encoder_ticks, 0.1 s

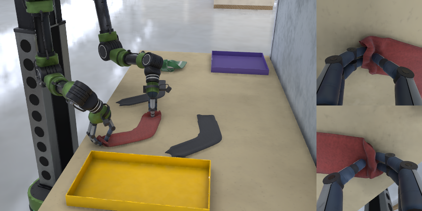R joints 34 -7 109 43 -98 99, 405 -343 817, 2 3 -100, -57 -82 -4, 18, tips 0 -15 144, 12 19 146, -12 22 146. L joints -27 8 92 28 -68 137, 496 -48 818, 2 -4 -100, 39 -92 4, 10, tips 0 13 145, 12 -13 147, -12 -13 147. Torso joints 638. Base. Camera 1097 -1425 1571, -35 83 -43, 92 38 0
2432,1973,3283,2535,929,3170,18,0,-15,144,12,19,146,-12,22,146,1742,2137,3100,2366,1274,3606,10,0,13,145,12,-13,147,-12,-13,147,638,0,0,2048

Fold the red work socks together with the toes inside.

2420,1974,3276,2532,940,3176,13,0,-13,145,12,15,146,-12,18,146,1736,2145,3085,2361,1278,3609,2,0,10,146,12,-8,147,-12,-8,147,638,0,0,2048
